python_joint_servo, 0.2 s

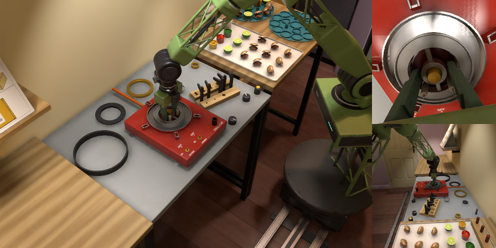R joints -11 38 99 0 43 51, 856 150 888, 0 0 -100, -65 -76 0, 49. Torso joints 545. Base. Camera 847 1260 1998, -3 -69 -72, -100 5 0
arm.servo_j([-0.185, 0.671, 1.726, 0.006, 0.747, 0.894])
arm.gripper.move(0.049)
torso.move(0.545)
base.move(0.000, 0.000, 0.000)

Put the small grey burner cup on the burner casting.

arm.servo_j([-0.184, 0.666, 1.725, 0.006, 0.753, 0.894])
arm.gripper.move(0.056)
